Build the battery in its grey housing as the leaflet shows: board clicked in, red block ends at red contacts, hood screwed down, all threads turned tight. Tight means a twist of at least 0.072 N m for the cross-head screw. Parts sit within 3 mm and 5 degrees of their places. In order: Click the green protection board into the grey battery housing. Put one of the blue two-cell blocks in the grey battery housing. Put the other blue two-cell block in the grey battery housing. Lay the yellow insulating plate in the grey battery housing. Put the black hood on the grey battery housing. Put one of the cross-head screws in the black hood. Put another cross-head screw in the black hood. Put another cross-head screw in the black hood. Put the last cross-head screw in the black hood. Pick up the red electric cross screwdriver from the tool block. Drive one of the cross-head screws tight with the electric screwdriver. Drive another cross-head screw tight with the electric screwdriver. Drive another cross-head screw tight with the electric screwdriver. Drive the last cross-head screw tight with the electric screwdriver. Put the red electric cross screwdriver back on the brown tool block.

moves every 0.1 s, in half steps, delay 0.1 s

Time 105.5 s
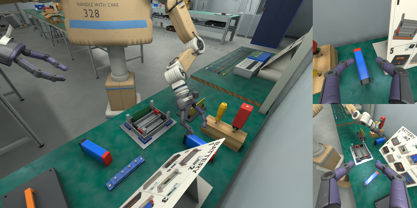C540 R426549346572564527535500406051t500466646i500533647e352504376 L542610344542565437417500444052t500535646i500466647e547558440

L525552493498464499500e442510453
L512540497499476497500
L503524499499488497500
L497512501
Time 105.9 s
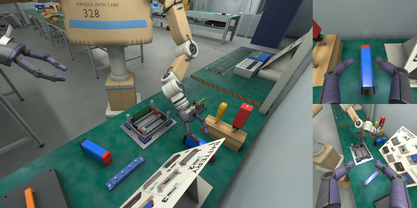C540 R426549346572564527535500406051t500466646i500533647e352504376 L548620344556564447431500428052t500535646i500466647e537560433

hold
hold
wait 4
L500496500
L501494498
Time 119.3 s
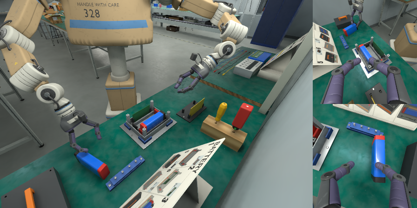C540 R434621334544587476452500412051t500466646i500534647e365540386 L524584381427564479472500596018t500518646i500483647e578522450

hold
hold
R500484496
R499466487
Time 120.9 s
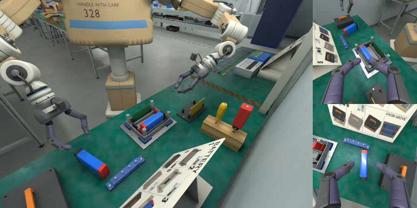C540 R434596321543587475451500413051t500466646i500534647e368525378 L524584381427564479472500596018t500518646i500483647e578522450

R497532503e514556508 L497530503e493548495
R497544503e515568511 L498542504e493560495
R498552505e515570511 L497550503e492564494
R498550504e515564511 L497548503e492560494
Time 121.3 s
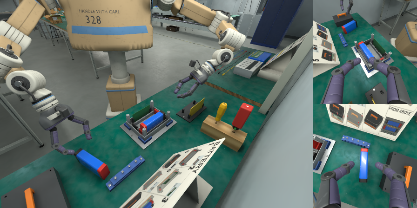C540 R434604321543587476451500413051t500466646i500534647e370536380 L524593381427564479472500596018t500518646i500483647e577530450

R497542503e512558507 L499540502e493554495
R497530503e510552507 L497530503e495548496
R498518504e511546505 L497518503e497540497
Re509524504
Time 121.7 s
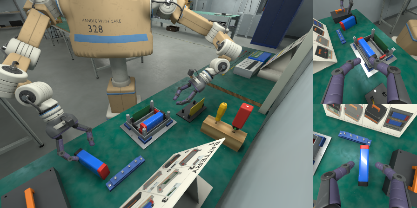C540 R434613321543587476451500413051t500466646i500534647e371549382 L524602381427564479472500596018t500518646i500483647e576542450

hold
hold
hold
hold
R499512502 L497498503
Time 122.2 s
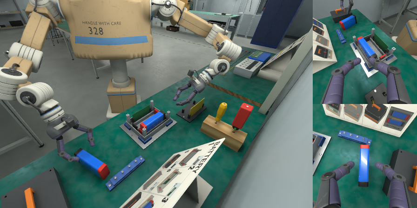C540 R434613321543587475451500413051t500466646i500534647e372553383 L524602381427564479472500596018t500518646i500483647e576544450

R501524503
R500528504
R498524504
R497514503
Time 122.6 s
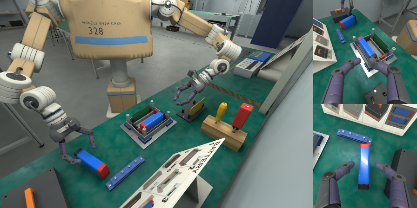C540 R434617321543587476451500413051t500466646i500534647e373554384 L524602381427564479472500596018t500518646i500483647e576544450

hold
hold
hold
hold
R498500504
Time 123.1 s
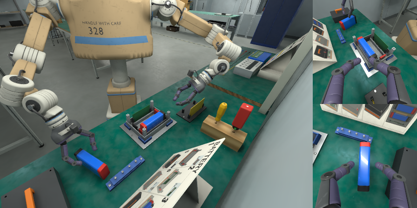C540 R434620321543587475451500413051t500466646i500534647e374554384 L524602381427564479472500596018t500518646i500483647e576544450

R500504504
R500506504498502499500
R498506505
R496508505
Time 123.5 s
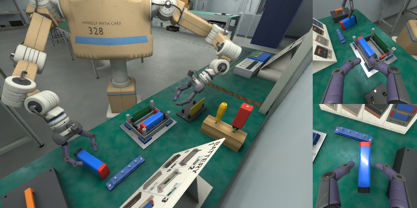C540 R435622321543587475450499413051t500466646i500534647e374555384 L524602381427564479472500596018t500518646i500483647e576544450

R497514503
R498518504
R498520504t500505500i500495500
R498518504
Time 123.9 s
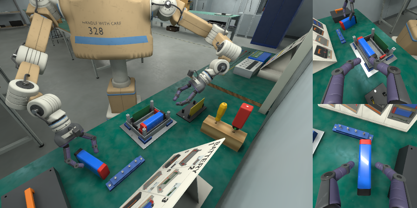C540 R434625321543587475450499413051t500466646i500534647e374556385 L524602381427564479472500596018t500518646i500483647e576544450

R497514503i500495500
Rt500504500i500495500
Rt500504500i500495500
Rt500504500i500495500
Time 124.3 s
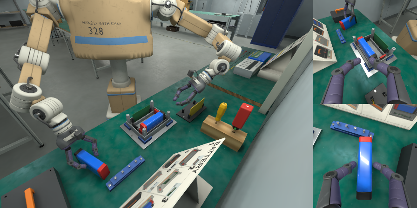C540 R434629321543587475450499413041t500471646i500528647e376556385 L524602381427564479472500596018t500518646i500483647e576544450

Rt500504500i500495500
Rt500504500i500495500
Rt500500501i500499500
Rt500511496i500483494
Rt500522491i500468485
Rt500529486i500458477
hold
Rt500529487
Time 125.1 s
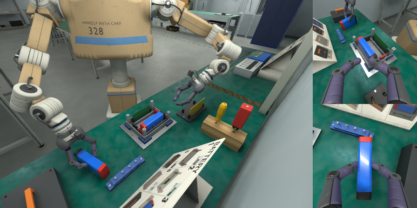C540 R434629321543587474450499413028t500477645i500522646e376556385 L524602381427564479472500596018t500518646i500483647e576544450

hold
Rt500528487
hold
hold
R498494505
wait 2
R496488505
R496478505
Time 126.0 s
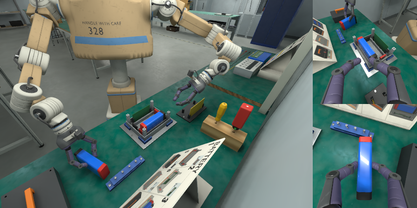C540 R434629321543586474450499413028t500477645i500522646e375557386 L524602381427564479472500596018t500518646i500483647e576544450

R498464504
R500454504501498498500
R503440517501488498500
R509434530500478500500
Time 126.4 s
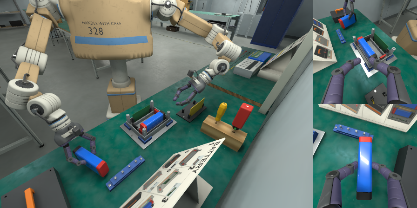C540 R434623321544586475450500413028t500477645i500522646e374556385 L524602381427564479472500596018t500518646i500483647e576544450

R518442549500470500500
R527450569500464500500
R531458579500460500500
R534464583503460499500e503486493
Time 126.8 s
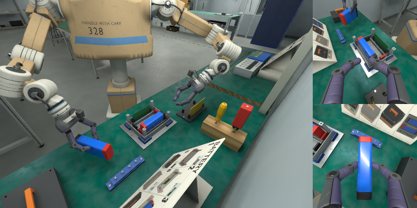C540 R438613329547586482466499406028t500477645i500522646e372555384 L524602381427564479472500596018t500518646i500483647e576544450

R535468585503460499500e498476486
R532472586502460501500e498472484
R534472587502460501500e503468484
R533470584503460499500e507464484
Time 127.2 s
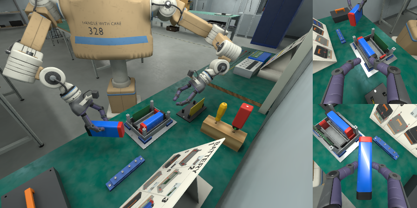C540 R446606349550587498498499400028t500477645i500522646e371552383 L524602381427564479472500596018t500518646i500483647e576544450

R533470584501460498500e510462483
R533472584501460498500e517458481
R529474574503466499500e521458483
R525476561503470499500e524460486
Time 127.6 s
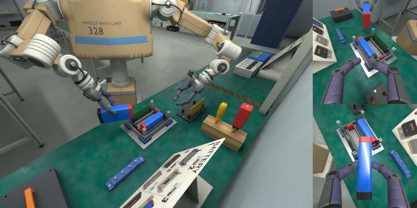C540 R454601367548587512527498404028t500477645i500522646e373545379 L524602381427564479472500596018t500518646i500483647e576544450

R517482547502478501500e519468491
R509486528500486500500e516478494
R502490514e508488497
R498494505e505494498
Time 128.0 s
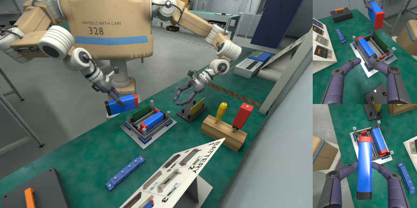C540 R458598377545587520542499409028t500477645i500522646e376539377 L524602381427564479472500596018t500518646i500483647e576544450

Re503496499
hold
hold
hold
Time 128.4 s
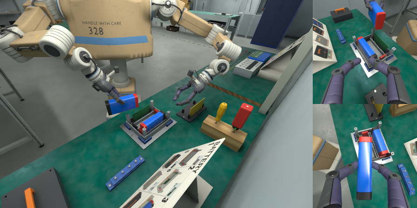C540 R459598377545587521543499410028t500477645i500522646e376539377 L524602381427564479472500596018t500518646i500483647e576544450

hold
R499496502
hold
hold
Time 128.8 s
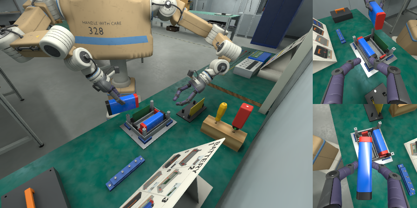C540 R459598377545587521543499410028t500477645i500522646e376539377 L524602381427564479472500596018t500518646i500483647e576544450

hold
B501500504
B502500517
B503501534
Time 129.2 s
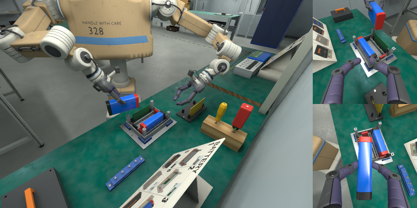C540 R460598377545587521544499410028t500477645i500522646e377539377 L525602382427564478471500596018t500518646i500483647e576544450

B504501549
B505502558
B506502564
B505501561
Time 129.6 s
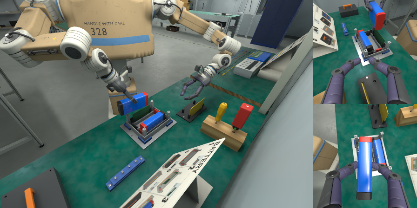C540 R471598379542587527555499417028t500477645i500522646e390539368 L535602392430565468459500591018t500518646i500483647e577544467

B504501554
B504501541
B503501523
hold
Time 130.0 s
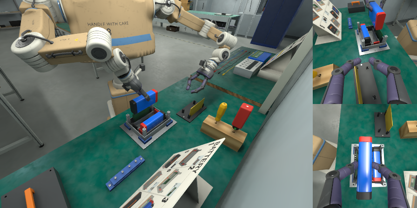C540 R485598384537587534569499427028t500477645i500522646e405539359 L546602407437564457444500583018t500518646i500483647e575544487

hold
hold
hold
R497494501
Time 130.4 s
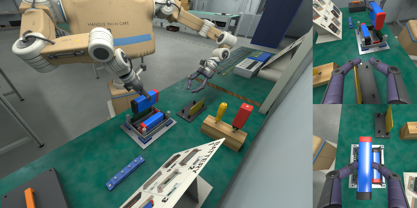C540 R485598383537587534569499428028t500477645i500522646e407539358 L546602407437564457444500583018t500518646i500483647e574544489

hold
hold
hold
R497508503e504496500
R498520504500498500500e504494500
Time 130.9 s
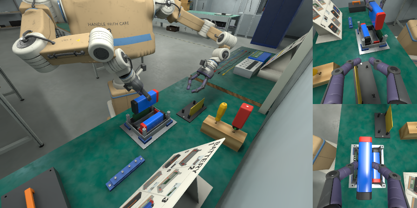C540 R485598383537587534569499427028t500477645i500522646e407539358 L546602407437564457444500583018t500518646i500483647e574544489

R499524502e505502502
R499520502e505508504
R497510501e503504503
hold
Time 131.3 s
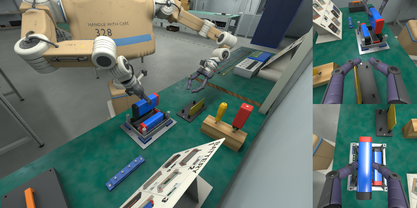C540 R486604384536587534570499428028t500477645i500522646e407540359 L546602407437564457444500583018t500518646i500483647e574544489

hold
hold
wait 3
R495496502
R495500502
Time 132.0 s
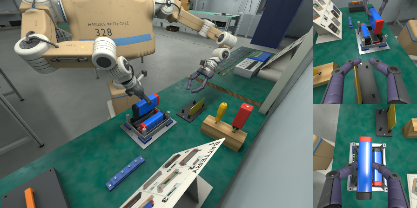C540 R486605384536587534569499428028t500477645i500522646e407540359 L546602407437564457444500583018t500518646i500483647e574544489

R495504502
R497508501
R497518501498500499500
R497526501
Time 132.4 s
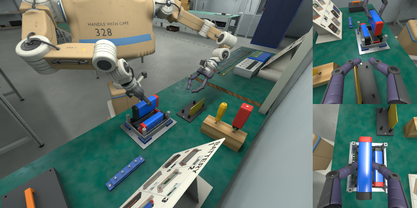C540 R486607384536587534570499428028t500477645i500522646e407541359 L546602407437564457444500583018t500518646i500483647e574544489

R496532500
R495534502
R497536501
R497536501
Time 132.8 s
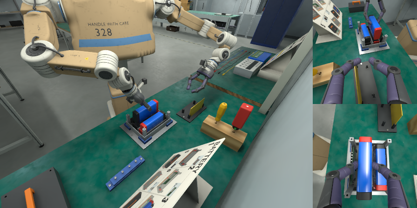C540 R486614384536587534570499428028t500477645i500522646e407545361 L546602407437564457444500583018t500518646i500483647e574544489

R497532501
R495530502
R496520500
R496510500
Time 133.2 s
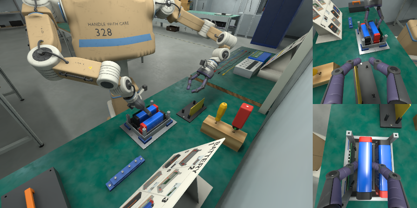C540 R486624384536587534570499428028t500477645i500522646e408549363 L546602407437564457444500583018t500518646i500483647e574544489

hold
R497496501
hold
hold
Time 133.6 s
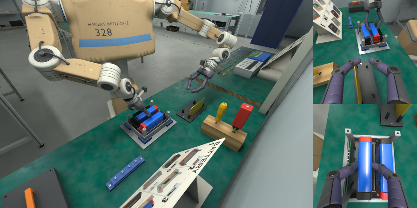C540 R486625384537587534570499428028t500477645i500522646e408550364 L546602407437564457444500583018t500518646i500483647e574544489

hold
R497498501t500515495i500477492
Rt500501500i500499500
Rt500498500i500502500
Rt500497500i500503500
hold
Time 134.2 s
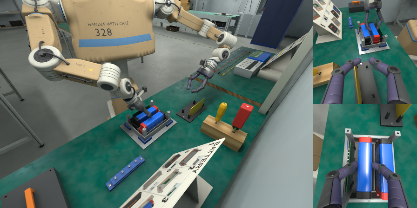C540 R486625384537587533569498428031t500475646i500523647e408550364 L546602407437564457444500583018t500518646i500483647e574544488

hold
Ri500502500
Rt500501500i500503500
hold
Ri500503500
Ri500503500
hold
Ri500503500
hold
Ri500504501
R497492501 L504502502500498500500
R497482501 L517510501500494500500
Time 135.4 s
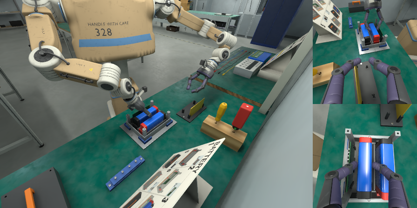C540 R486625384537587533570498428034t500474646i500525646e408550364 L546602407437564457444500583018t500518646i500483647e574544488

R497468501i500501501 L534524502500488500500
R496454500503500499500i500499500 L552540501500482500500
R490442498507502494500i500498500 L555548500500480500500
R484432491512504488500e461480474 L543548502500482500500
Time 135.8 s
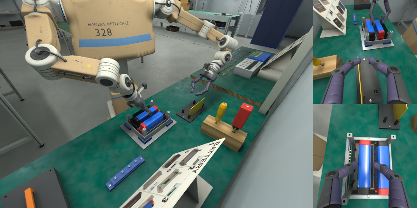C540 R486619384537587534569499428036t500474646i500527647e407548362 L554608407440564452437499578018t500518646i500483647e574546488

R477422483516504483500 L526542501499488497500
R470412478519506482500i500499500 L508530501499494497500
R468408477520506480500 L497516501501496498500
R468408477520506478500
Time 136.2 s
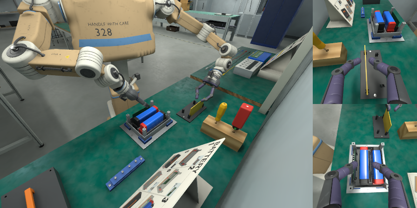C540 R482603380547578540566499425035t500474646i500526647e395544356 L561617407444564447431500572018t500518646i500483647e572549487

R472420479519504482500
R479442484515502487500
R488464493509502491500
hold
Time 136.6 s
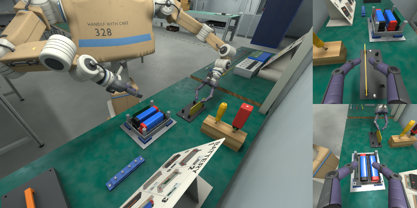C540 R477586376558566547563500422034t500474646i500526647e383542354 L561618407445564446430500571018t500518646i500483647e572550487

hold
R497498501
hold
hold
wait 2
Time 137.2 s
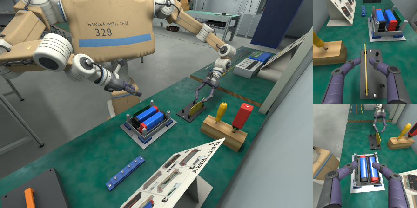C540 R476584375560564548563500422034t500474646i500526647e382543354 L561618407445564446430500571018t500518646i500483647e572550487

hold
hold
L497496503
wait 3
L497500503
L497504503
L497506503
L497506501
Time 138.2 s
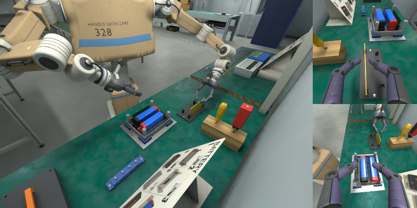C540 R476584375560564548563500422034t500474646i500526647e382543354 L561619407445564446430500571018t500518646i500483647e572550487

L497510501
L497514503t500495500i500505500
L497516503
L497514501t500495500i500505500
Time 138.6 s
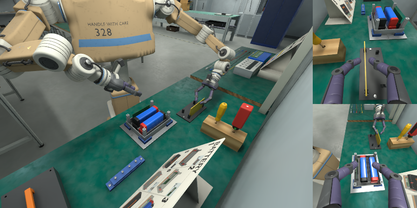C540 R476584375560564548563500422034t500474646i500526647e382543354 L561622407445564446430500571016t500517646i500484647e572551486

L497506501t500495500i500505500
Lt500495500i500505500
Lt500495500i500505500
Lt500495500i500505500
